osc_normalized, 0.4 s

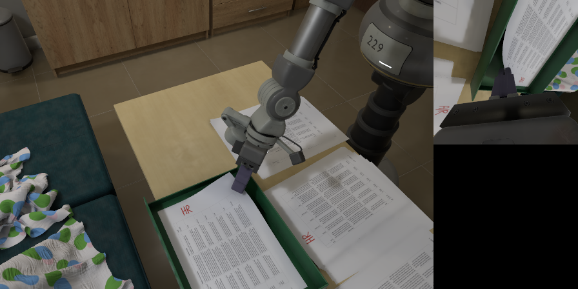R 668 133 810, 42 14 -90, 68 61 41, 2. Camera 918 489 1438, -31 -58 -75, -89 46 1

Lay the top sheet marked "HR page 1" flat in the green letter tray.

[-0.004, -0.002, -0.004, 0.000, 0.000, 0.000, 0.65]
